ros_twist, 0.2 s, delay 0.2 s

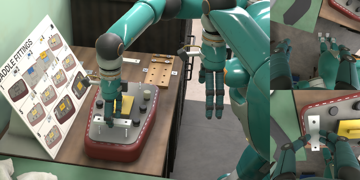R 534 116 122, -1 0 -100, -23 -97 0, 21, tips 0 -20 145, 12 18 146, -12 18 146. L 301 250 291, 0 0 -100, 0 -100 0, 126, tips 0 75 145, 12 -74 147, -12 -74 147. Base. Camera 543 1144 912, -6 -83 -56, -100 6 1

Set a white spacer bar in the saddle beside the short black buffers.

right_twist: {linear: {x: 0.001, y: 0.005, z: 0.000}, angular: {x: 0.00, y: 0.00, z: 0.00}}
right_gripper: {position: 0.007}
right_thumb: {thumb_x: 0.000, thumb_y: 0.000, thumb_z: 0.000}
right_index: {index_x: 0.000, index_y: 0.000, index_z: 0.000}
right_middle: {middle_x: 0.000, middle_y: 0.000, middle_z: 0.000}
left_twist: {linear: {x: 0.000, y: 0.000, z: 0.000}, angular: {x: 0.00, y: 0.00, z: 0.00}}
left_gripper: {position: 0.126}
left_thumb: {thumb_x: 0.000, thumb_y: 0.000, thumb_z: 0.000}
left_index: {index_x: 0.000, index_y: 0.000, index_z: 0.000}
left_middle: {middle_x: 0.000, middle_y: 0.000, middle_z: 0.000}
cmd_vel: {linear: {x: 0.000, y: 0.000}, angular: {z: 0.00}}
